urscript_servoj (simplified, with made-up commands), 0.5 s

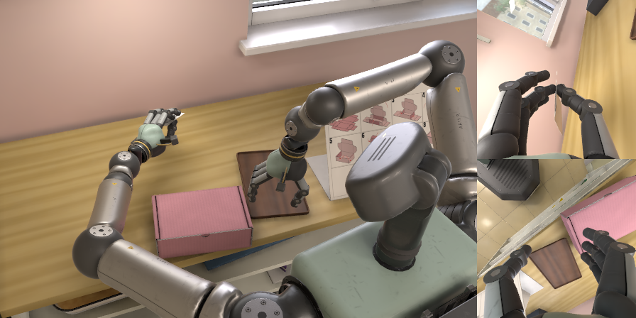R joints 127 25 -99 121 -71 24 140, 430 -29 1038, 12 13 -98, 63 76 18, 83, tips 0 -51 145, 23 50 147, 0 50 147, -23 49 147. L joints 87 34 -109 65 19 22 115, 822 68 1032, 58 -81 -6, -31 -15 -94, 0, tips 0 7 145, 23 -20 147, 0 -7 145, -23 -19 147. Torso joints 658. Base. Camera -257 497 1920, 64 -39 -67, -49 -87 3
right: servoj([2.2176, 0.4411, -1.7310, 2.1199, -1.2344, 0.4171, 2.4478])
right: rq_move(87)
right: set_thumb([0.000, -0.051, 0.145])
right: set_index([0.023, 0.050, 0.147])
right: set_middle([0.000, 0.050, 0.147])
right: set_ring([-0.023, 0.049, 0.147])
left: servoj([1.5120, 0.5885, -1.9097, 1.1339, 0.3347, 0.3802, 2.0007])
left: rq_move(255)
left: set_thumb([0.000, 0.007, 0.145])
left: set_index([0.023, -0.020, 0.147])
left: set_middle([0.000, -0.007, 0.145])
left: set_ring([-0.023, -0.019, 0.147])
set_torso([0.658])
set_base([0.000, 0.000, 0.0000])

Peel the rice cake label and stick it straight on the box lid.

right: servoj([2.2178, 0.4399, -1.7296, 2.1205, -1.2338, 0.4171, 2.4506])
right: rq_move(86)
right: set_index([0.023, 0.049, 0.147])
right: set_ring([-0.023, 0.050, 0.147])
left: servoj([1.5127, 0.5914, -1.9100, 1.1372, 0.3350, 0.3786, 2.0003])
left: set_thumb([0.000, 0.003, 0.143])
left: set_middle([0.000, 0.001, 0.141])
set_base([0.000, -0.001, -0.0016])
